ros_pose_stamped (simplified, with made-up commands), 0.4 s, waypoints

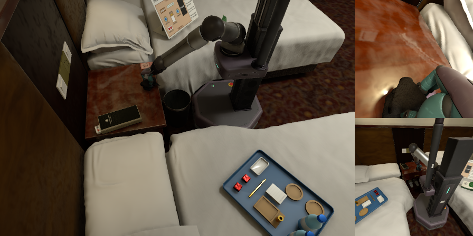R 574 62 577, 0 0 -100, 74 -67 0, 6, tips 19 28 125, 24 50 126, 6 48 125, -10 43 56, -22 42 51. Base. Camera 476 1062 1546, -5 -59 -80, -100 10 -1
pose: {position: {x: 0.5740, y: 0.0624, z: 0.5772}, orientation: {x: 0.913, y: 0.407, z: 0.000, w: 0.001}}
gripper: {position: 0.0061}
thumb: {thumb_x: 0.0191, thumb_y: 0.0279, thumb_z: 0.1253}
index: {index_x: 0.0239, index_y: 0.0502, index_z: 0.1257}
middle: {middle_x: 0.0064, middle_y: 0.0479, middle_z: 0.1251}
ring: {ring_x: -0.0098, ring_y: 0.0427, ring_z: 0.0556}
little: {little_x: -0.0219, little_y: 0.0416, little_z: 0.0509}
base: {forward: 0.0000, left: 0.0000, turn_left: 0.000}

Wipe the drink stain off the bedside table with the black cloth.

pose: {position: {x: 0.5961, y: -0.0183, z: 0.5733}, orientation: {x: 0.890, y: 0.455, z: 0.000, w: 0.000}}
gripper: {position: 0.0008}
thumb: {thumb_x: 0.0193, thumb_y: 0.0685, thumb_z: 0.1081}
index: {index_x: 0.0185, index_y: 0.0318, index_z: 0.1176}
middle: {middle_x: 0.0047, middle_y: 0.0340, middle_z: 0.1154}
ring: {ring_x: -0.0100, ring_y: 0.0422, ring_z: 0.0558}
little: {little_x: -0.0212, little_y: 0.0408, little_z: 0.0518}
base: {forward: -0.0006, left: -0.0001, turn_left: 0.000}
